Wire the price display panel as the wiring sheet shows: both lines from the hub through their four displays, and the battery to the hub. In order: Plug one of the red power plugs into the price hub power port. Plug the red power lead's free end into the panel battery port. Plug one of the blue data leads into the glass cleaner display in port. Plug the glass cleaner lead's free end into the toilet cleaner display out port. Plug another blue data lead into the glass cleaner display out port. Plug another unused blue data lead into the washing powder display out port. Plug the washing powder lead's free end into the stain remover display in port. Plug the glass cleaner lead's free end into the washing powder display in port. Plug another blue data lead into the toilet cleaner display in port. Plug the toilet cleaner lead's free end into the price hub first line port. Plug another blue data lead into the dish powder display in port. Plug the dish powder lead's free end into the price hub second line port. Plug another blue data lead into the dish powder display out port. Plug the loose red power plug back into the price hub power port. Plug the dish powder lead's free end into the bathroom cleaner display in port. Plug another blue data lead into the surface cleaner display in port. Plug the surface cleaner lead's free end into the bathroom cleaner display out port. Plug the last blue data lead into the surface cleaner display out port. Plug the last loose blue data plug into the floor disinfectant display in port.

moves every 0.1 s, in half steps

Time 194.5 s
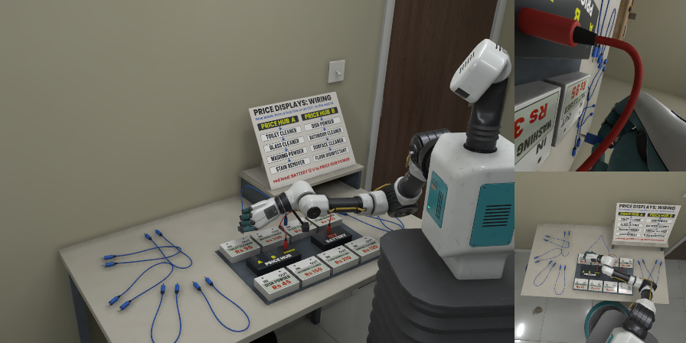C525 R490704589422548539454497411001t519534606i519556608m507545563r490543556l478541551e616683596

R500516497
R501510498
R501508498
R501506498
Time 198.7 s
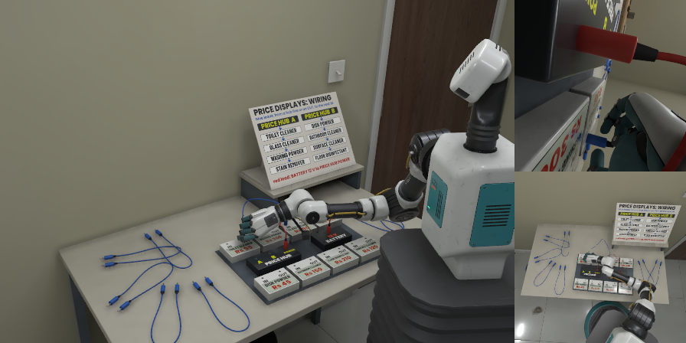C525 R490711589422551537453494412011t517529607i517565608m507544569r490541561l478540555e617685594

R508492493i500499500m499500505r500501503l500500503
R516486490r500500502l500500502
R524478486m500500502l500500502
R530470485
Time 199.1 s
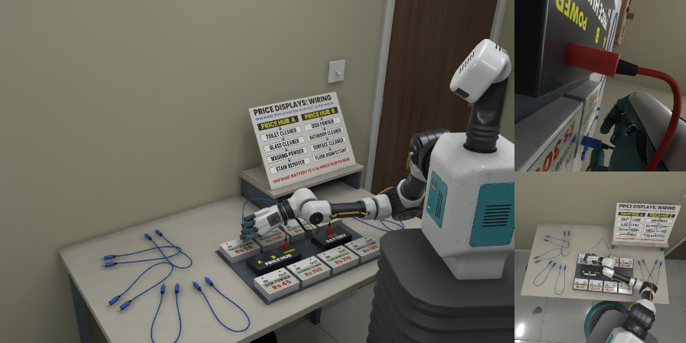C525 R492710587422551538453494412010t517530606i517565608m506544573r490541564l479539558e620683595

R523460493501502496500r500499501
R508452509501504493500r500499501
R483456545501510483500r500499501
R464468578501516476500
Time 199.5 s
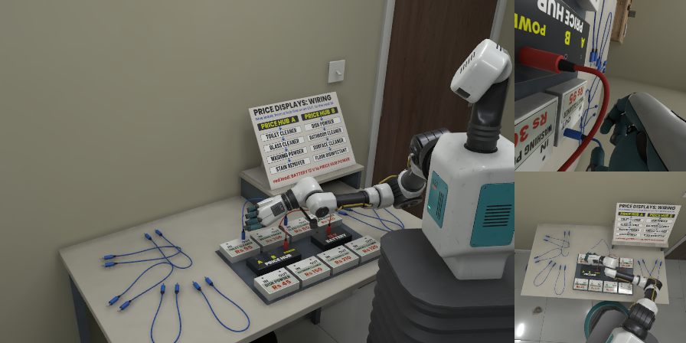C525 R495701590427555540450497413009t518530606i517565608m506543574r490540565l479539559e619676604

R456474595502520471500
R460474599499520472500
R471466592497518475500
R481458582495516478500
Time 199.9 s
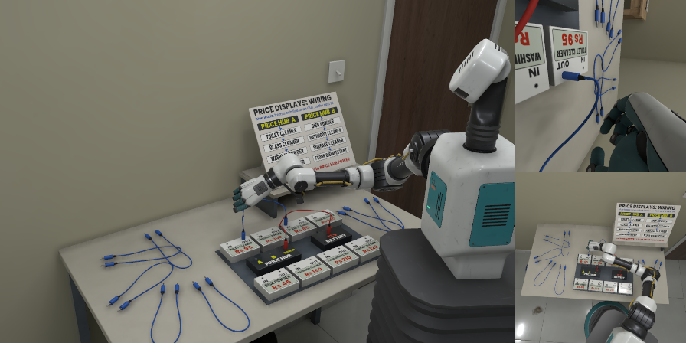C525 R488697609443567548440507420009t518530606i518565608m506543574r490540566l479539559e606666611

R489458565496514482500
R496462548497510488500
R500476523498506493500
hold
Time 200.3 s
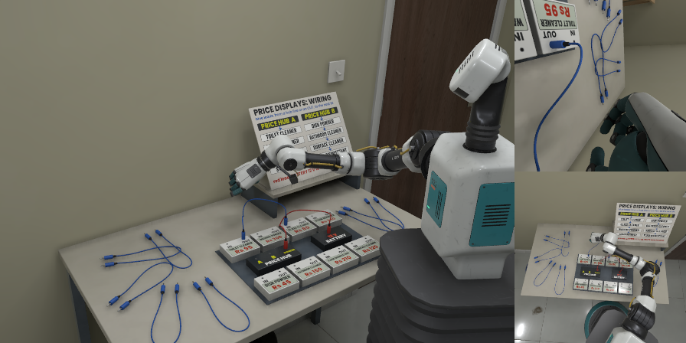C525 R486690622456574550435512425009t518530606i518565608m506543574r490540566l479539559e601659615

hold
hold
B502501500
R501498498 B507504500
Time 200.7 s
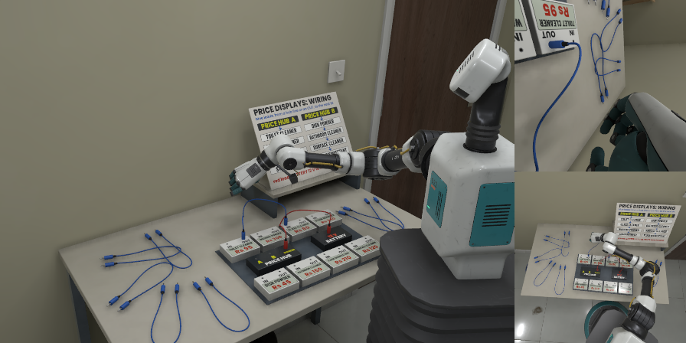C525 R486690622456575550435512425009t518530606i518565608m506543574r490540566l479539559e600660614

B514508500
B522513500
B529517500
B536521500
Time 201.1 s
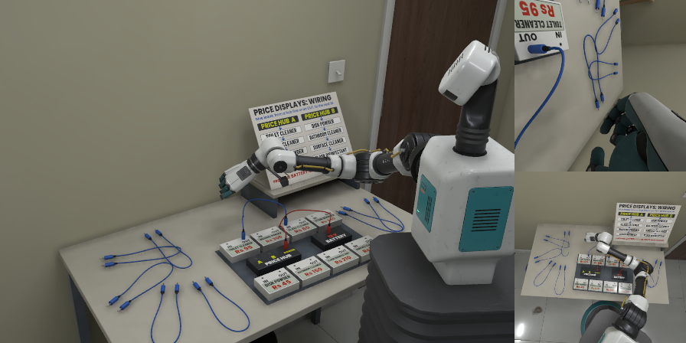C525 R477690615456575550435512425009t518530606i518565608m506543574r490540566l479539559e592660609

B541525501
B545527501
B548528500
B550529500
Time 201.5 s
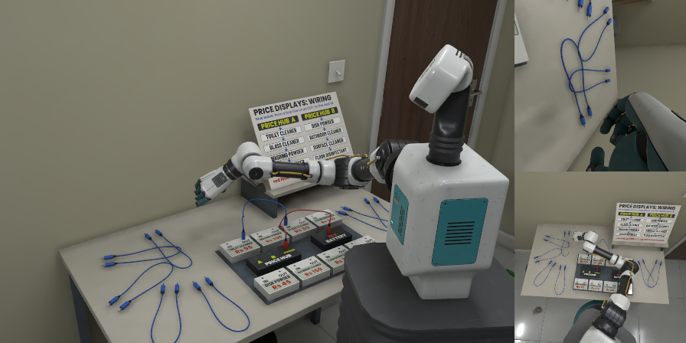C525 R457690602456575550435512425009t518530606i518565608m506543574r490540566l479539559e574660596

B550530500
B549529501
B548528501
B545526500
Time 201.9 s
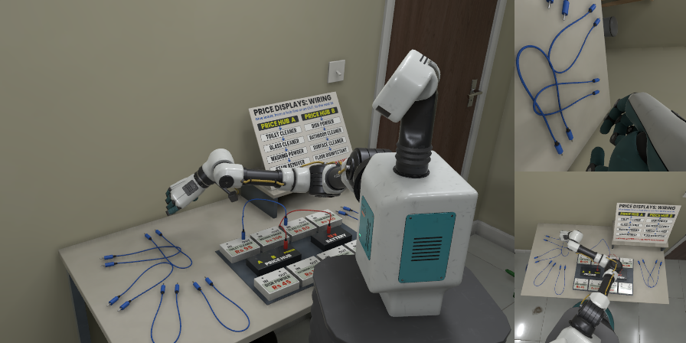C525 R437690588456575550435512425009t518530606i518565608m506543574r490540566l479539559e554660583

B540524500
B534520500
B528516500
B522513500
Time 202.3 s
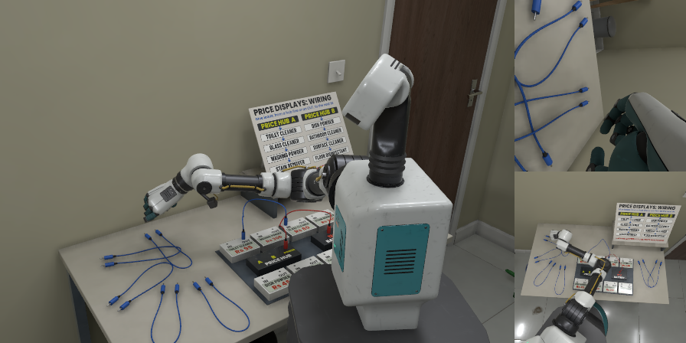C525 R423690579456575550435512425009t518530606i518565608m506543574r490540566l479539559e539659573

B514508500
hold
hold
hold
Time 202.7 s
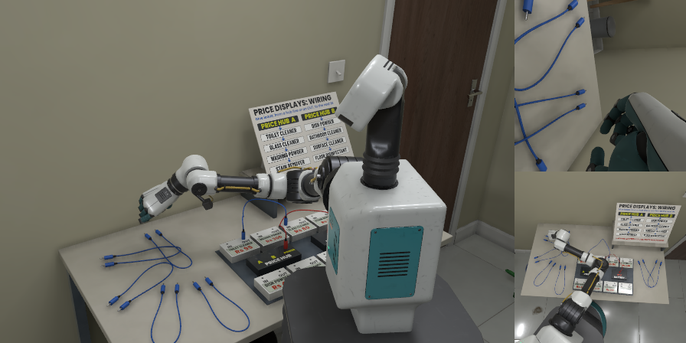C525 R422690578456575550435512425009t518530606i518565608m506543574r490540566l479539559e536659571

hold
hold
hold
hold
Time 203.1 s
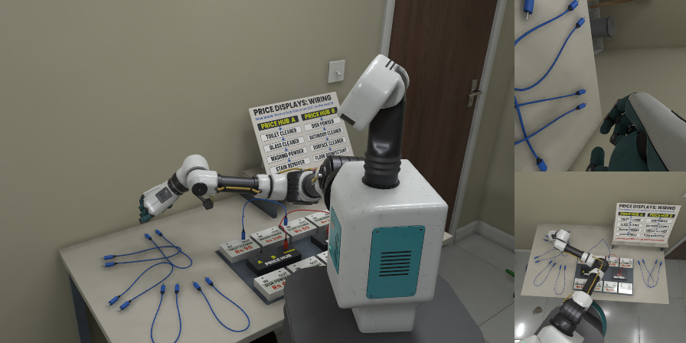C525 R422690577456575550435512425009t518530606i518565608m506543574r490540566l479539559e536660570

hold
hold
R498500522498504499500
R496506548497510495500
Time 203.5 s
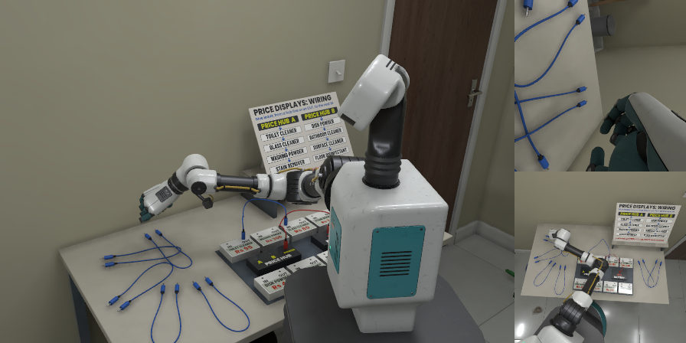C525 R421691581458575550433512426009t518530606i518565608m506543574r490540566l479539559e535660570

R493514576490516490500
R494520592484518485500
R498522593477518484500
R502526578473518486500
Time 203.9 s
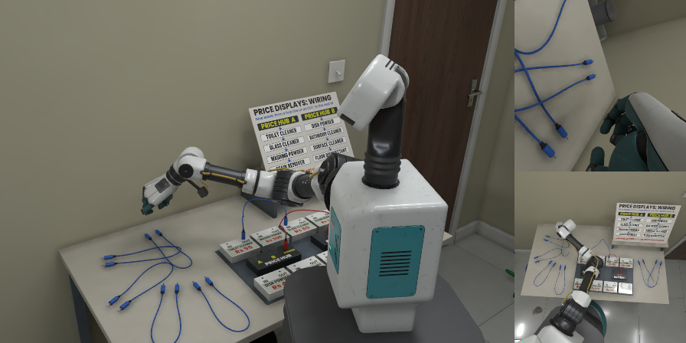C525 R420695597470584545427510433009t518530606i518565608m506543574r490540566l479539559e526659568

R505532555470514489500
R506540535472508493500
R505544517480504497500
R503544505487502500500
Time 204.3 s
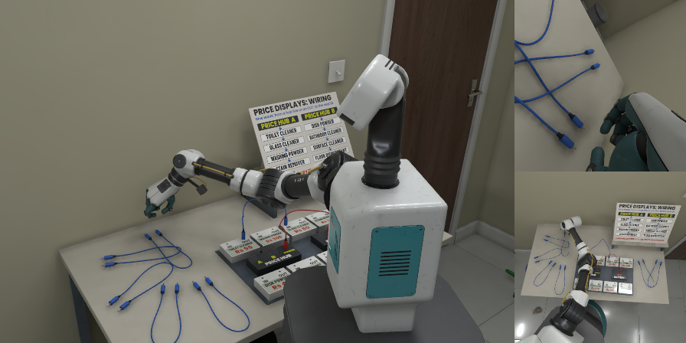C525 R421706605478593529423501437009t518530606i518565608m506543574r490540566l479539559e515657564

R503526500
R502508497
hold
hold
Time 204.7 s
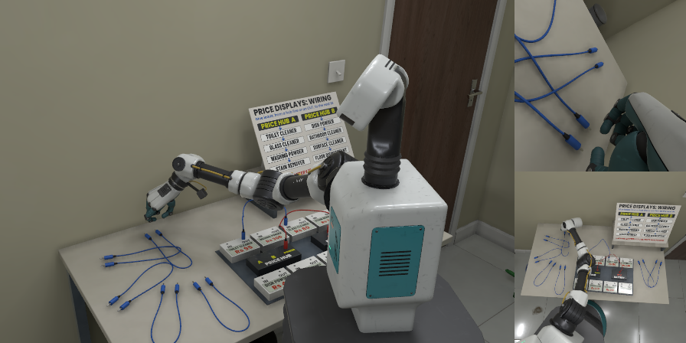C525 R421709605477593528422500437009t518530606i518565608m506543574r490540566l479539559e514658563

hold
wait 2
R505494497
hold
hold
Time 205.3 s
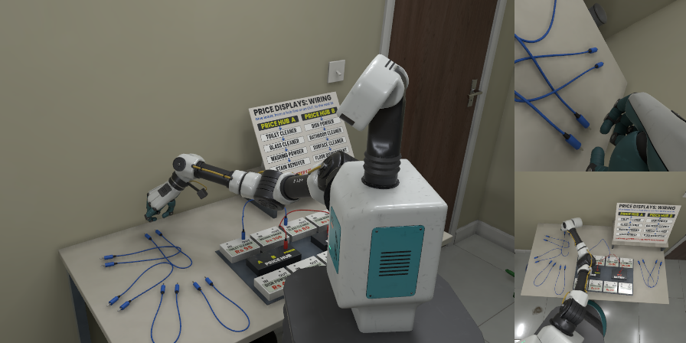C525 R421708605478593528422500437009t518530606i518565608m506543574r490540566l479539559e514658563

hold
R504500498506500505500
R504506498513500510500
R505514497517500514500
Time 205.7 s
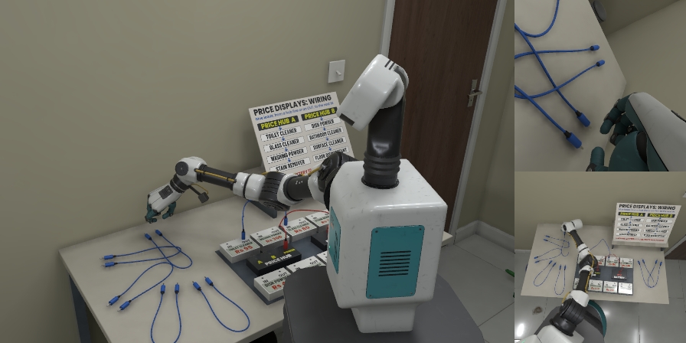C525 R421710605473591533422500437009t518530606i518565608m506543574r490540566l479539559e518659564

R504516498519500515500
R504518498520498516500
R502520497519498518500
R504524495518500516500
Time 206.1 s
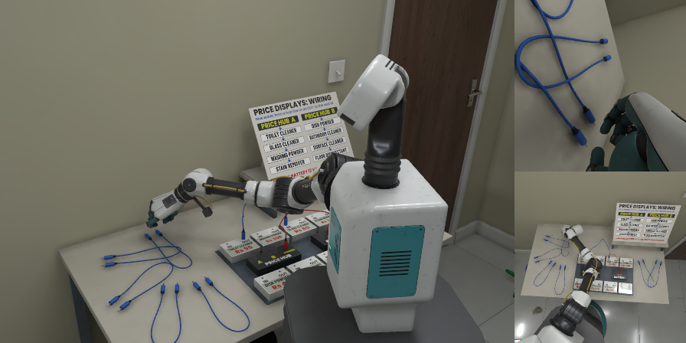C525 R421714606463582545423500436009t518530606i518565608m506543574r490540566l479539559e526664565

R504526495516500512500
R504528495509500507500
R502528497
R503522500502500501500
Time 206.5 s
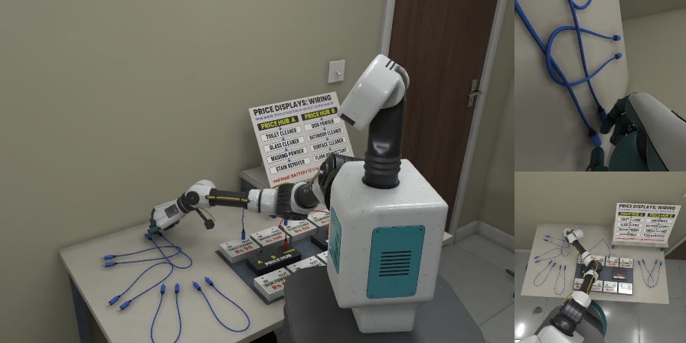C525 R421721606460577549423500437009t518530606i518565608m506543574r490540566l479539559e528667563

R503512500
R504508498
R504506498
hold
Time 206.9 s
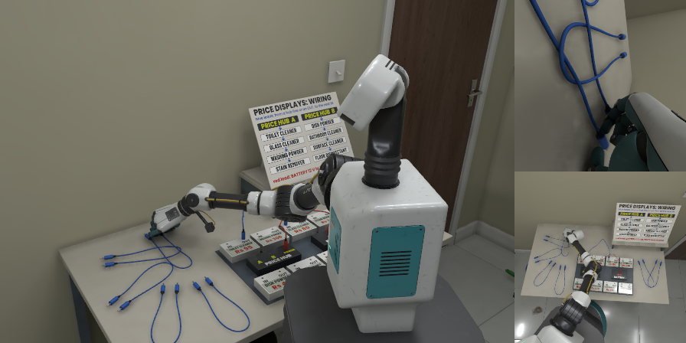C525 R421723606459577549423500436009t518530606i518565608m506543574r490540566l479539559e528668562

hold
R502498497t500505500i501495500
hold
hold
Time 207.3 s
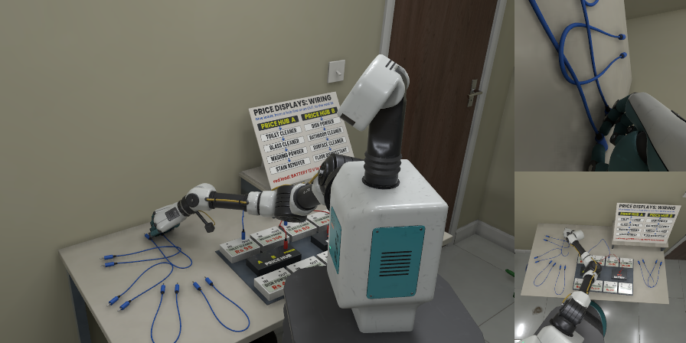C525 R421723606459577549423500436003t518534606i518561608m506543574r490540566l479539559e527668562

Ri500495500
Ri500495500
Rt500497500i499500500
Rt501502498i501497498m500500499r500500499l500500499
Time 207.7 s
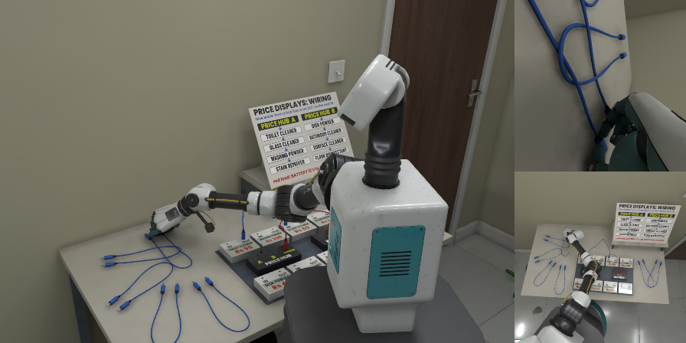C525 R421723606459577549423500436002t517534606i518559608m506543574r490540566l479539559e527668562

Rt501507496i501493496m500500497r500500497l500500497
Rt501510495i502490495l501500497
R502490497m500500497r500500497
R502480497t501510496i502489495m500500497r500500497l501501498
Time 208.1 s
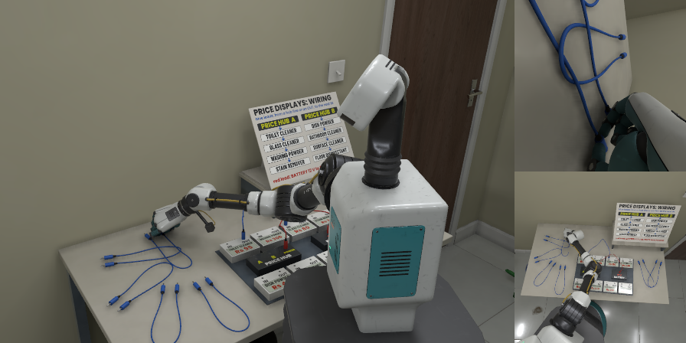C525 R422722606460577549423500436001t518535606i519558607m506544570r490540562l479539556e528668562

R501466498t501509496i502491495m500500497l500500498
R501458498t500505498i501494497m500500497r500500497l500500498
R502446497t500504498i501495498m500500497l500500498
R502442497m500500497r500501497l500501498
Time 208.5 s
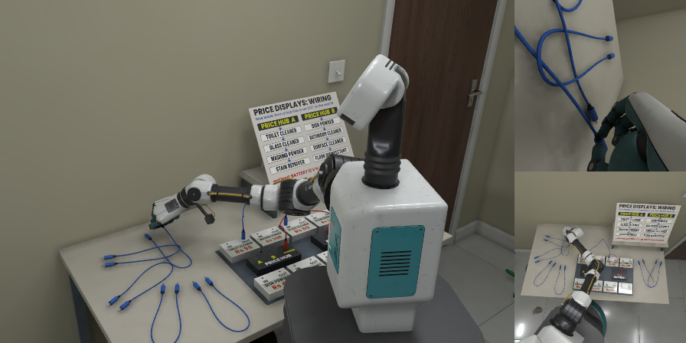C525 R422715606460577550423500436001t518535606i519558608m506544567r491540559l479540554e530665565

R502460497m500500497l500501498
Rl500501498
Rm500501498r499501499
hold
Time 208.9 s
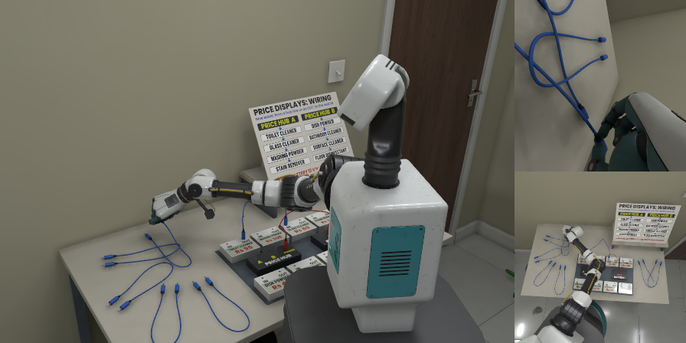C525 R422711606460577549423500436002t518534606i519558608m506544563r490541557l478541551e531663567

hold
Rr500502499l500501499
R501492496t500505498i500495497l500501500
R501474493505496497500t501507497i501493496
R500452487512490491500t501508496
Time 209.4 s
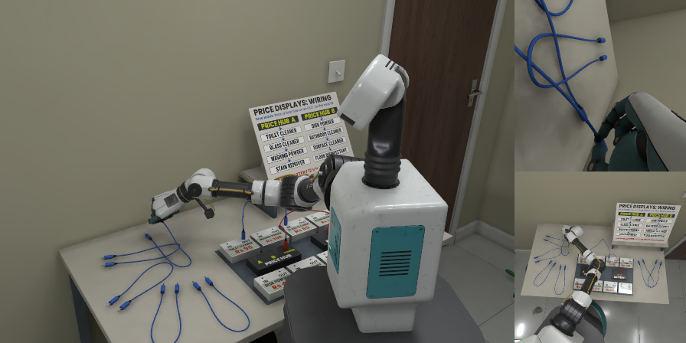C525 R422710606460577550423501436002t518534606i518558608m506545563r490543556l478542551e532663567

R500424480520490488500t501509496i502491495
R503404474524492486500
R503402474528498487500
R503410477533504488500
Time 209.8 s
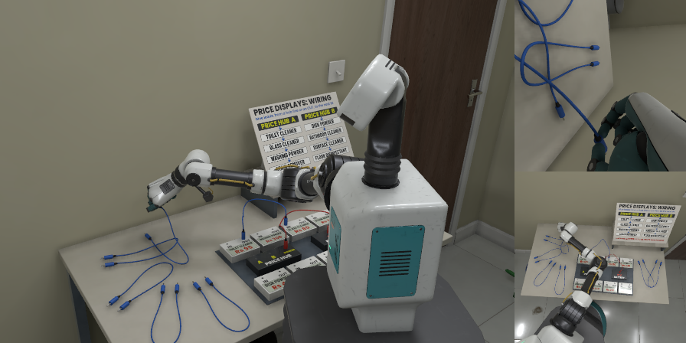C525 R422694602463572558428517433002t518535606i519557608m506545563r490543556l478542551e532658571

R506416479530514491500t500510495
R508418483527522495500t501512494i502489493
R511422486524528501500t501513493i502487492
R513426487521530506500t502515492i502485491
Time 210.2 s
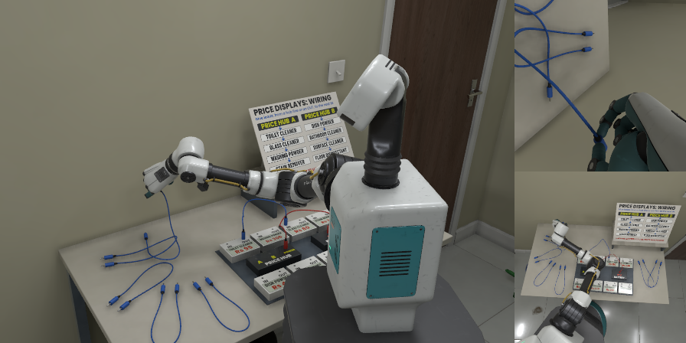C525 R424675599476558577421534449001t518535606i521558608m506545563r490543556l478542551e528661568

R514430488519532512500t502516491i501484489
R516432490516532515500t503518490i503482488
R516436490511530519500t503518489
R516436490508528522500
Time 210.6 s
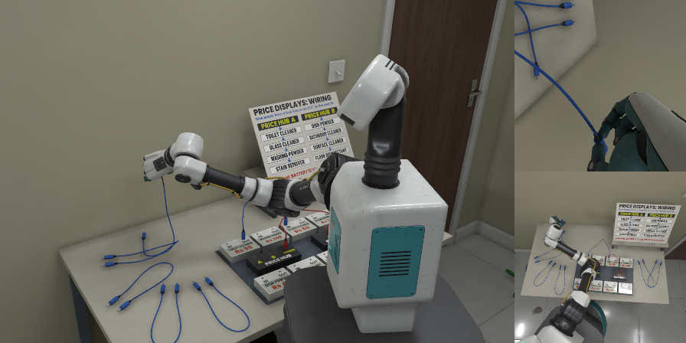C525 R427661598489548587409529472001t518535607i518558608m506545563r490543556l478542551e523665563

R516440492504528524500t502517490i504484489
R516444492499528524500t501514492i503486491l500500499
R516444492497528526500t500510494i502490494m500501499r500501499
R516442492499526527500t500509495i502491495
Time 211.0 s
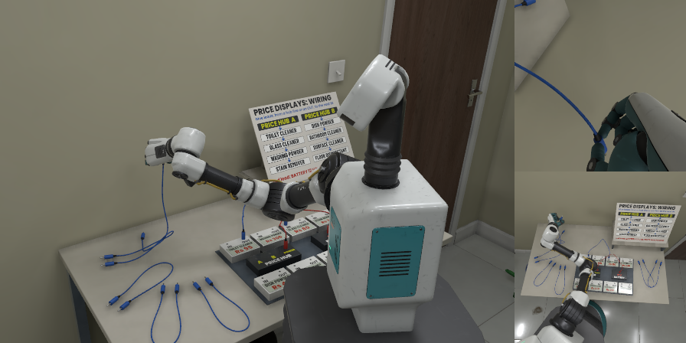C525 R430651597497547588402515489001t519535607i518557608m506545563r490543556l478542551e519666560

R515444491501524528500i502490494
R515442491502522530500i502491495
R516442490502520532500
R516440490505516532500
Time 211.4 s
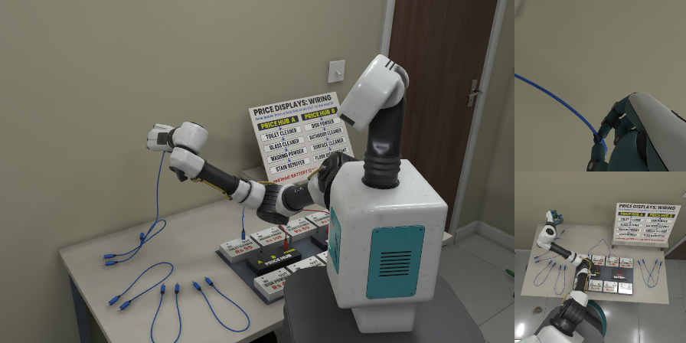C525 R433638596502547588401490507002t518535607i519557608m506546562r490544555l478542550e516667557

R515440491508514535500
R513438490510512533500
R513436490511510534500
R510432490513508536500
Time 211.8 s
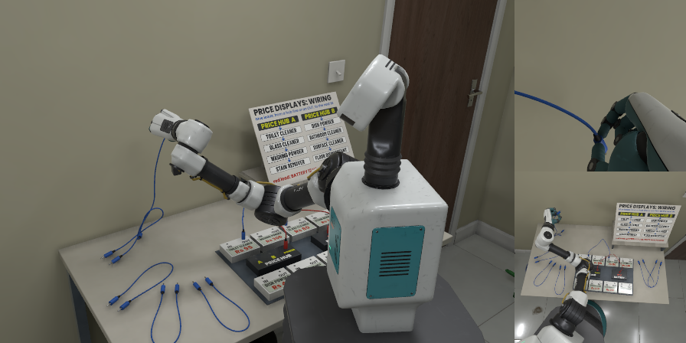C525 R436626594499541591407466515002t518535607i519557608m506546562r490544555l478542550e514667556

R512432491513506536500
R512432491510504536500
R511430493510504536500
R509430495510502536500
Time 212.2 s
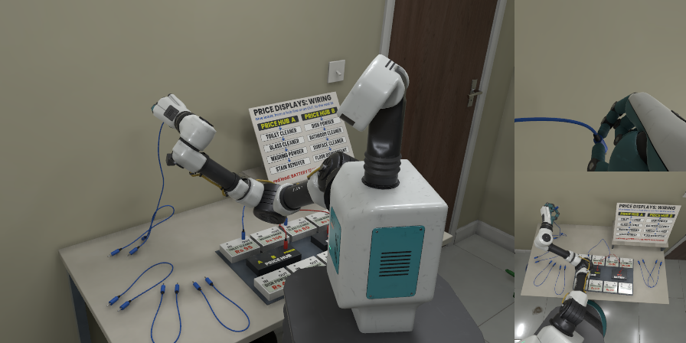C525 R437614593493535594418445515002t518535607i519557608m506546562r490544555l478542550e513665557

R507436495508500532500
R507448498506502528500
R511468509505508519500
R514484521504512514500
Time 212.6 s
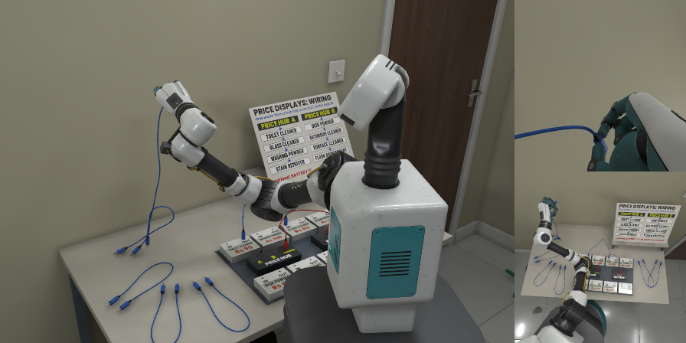C525 R439602594489527596433427513002t518535607i519557608m506546562r490544555l478542550e512664558

R516494528501516511500
R518496529501518511500
R517496526504518511500
R517496526504516511500
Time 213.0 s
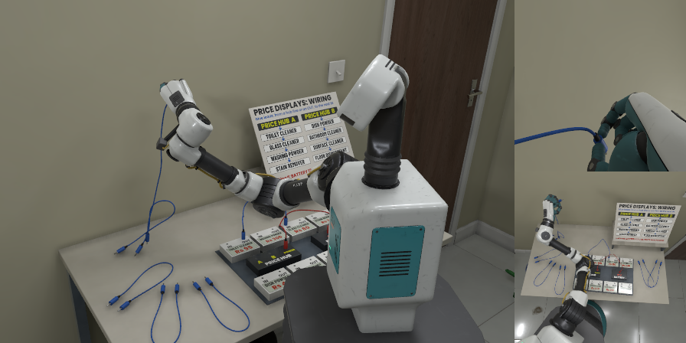C525 R442601600498525597441421519002t518535607i519557608m506546562r490544555l478542550e514662560

R516496528501516511500
R516496528503516510500
R517496534504518508500
R519498538503518505500
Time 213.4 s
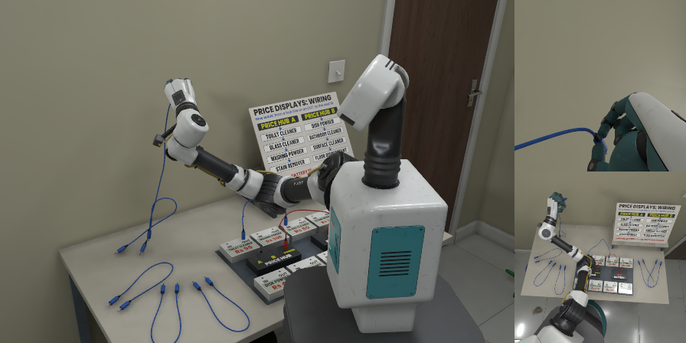C525 R446601607508523597450417524002t518535607i519557608m506546562r490544555l478542550e515660562

R519496543503520502500
R520496546503520500500
R520496549501518498500
R521500545500516497500
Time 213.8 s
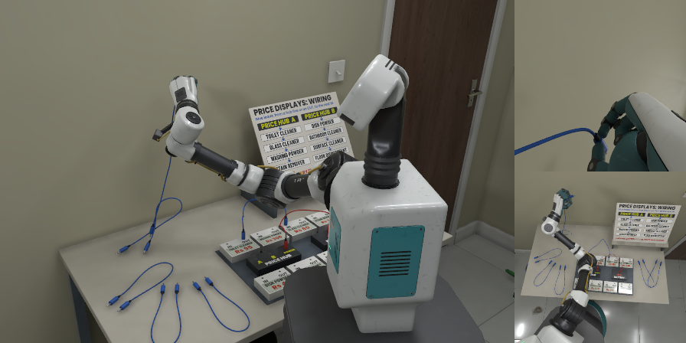C525 R450602617521522595454416529002t518535607i519557608m506546562r490544555l478542550e516657564

R526522525499514502500
R531548499497512508500
R542568482496514515500
R553578475495518519500i501490494r500499500l501500501
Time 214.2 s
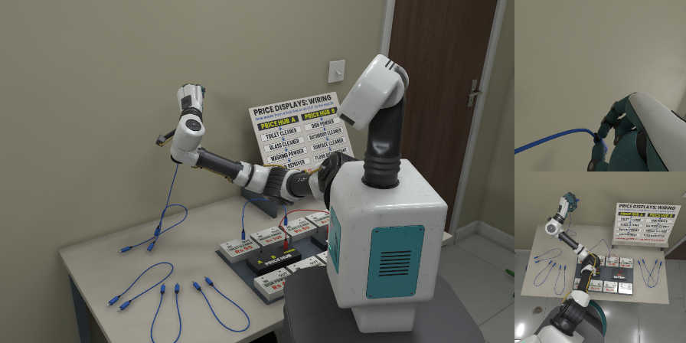C525 R456611619529525592461415535002t518535607i519557608m506546562r490544555l478542550e522658567

R559580473498520519500t502511494i502488493m500499501
R561580471502520517500t502513493i503487492
R561580471512518504500t502515491i502486490
R561580471520516490500t502517490i502484489
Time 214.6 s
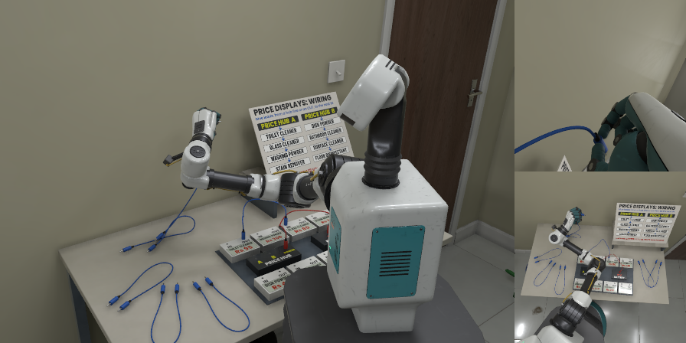C525 R469629614538526589474411537002t518534607i518557608m506545563r490543556l478542551e532661569

R555570475523512480500t502519488i504483488
R550566476524508473500
R546560477522504469500
R536554483517502472500
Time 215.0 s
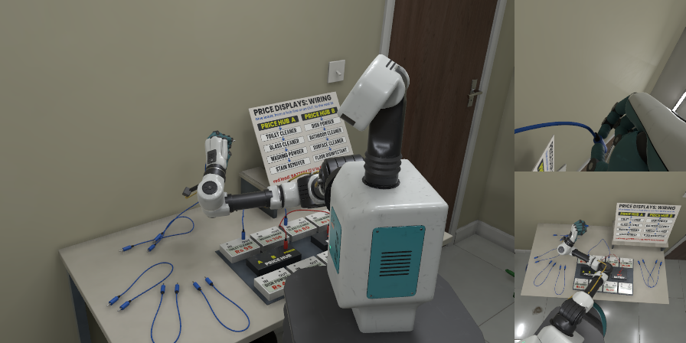C525 R480642609545503589460411523001t519534607i518557608m506545563r490543556l478542551e546662571

R511544493503492487500
R483536502488480503500t502517489i504484489
R468530505479474511500t501513493i503488493m500501499r499501499l500500499
R466530504476474514500t500509495i502492495
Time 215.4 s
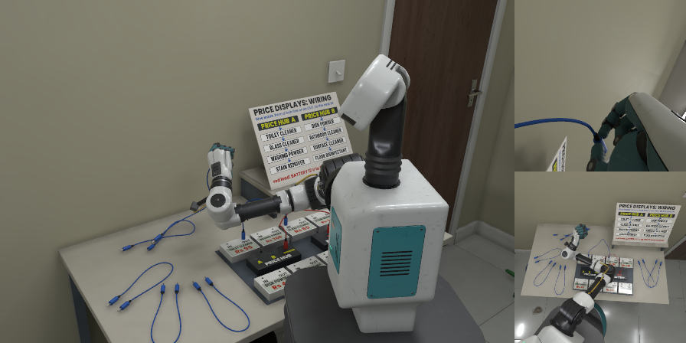C525 R479650609537503593455413521002t519534607i518557608m506545563r490543556l478542551e551663570

R466532501475474516500
R467532500475476516500
R468532495475476516500r500500501l500500501
R469532494475478516500
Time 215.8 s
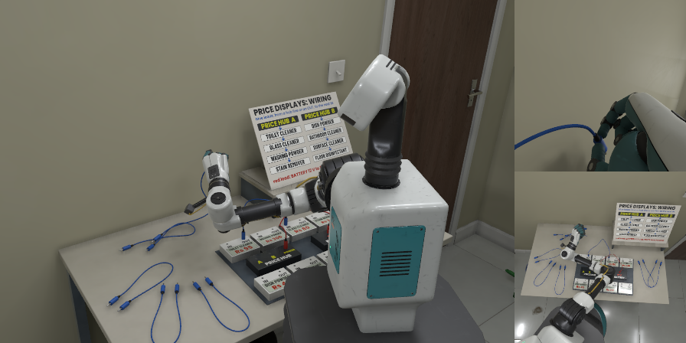C525 R471659610517525595461413530002t518535607i519557608m506546562r490544555l478542550e551664569

R469534491475478516500
R470534489474478517500
R473532486474480517500
R472530483474480517500
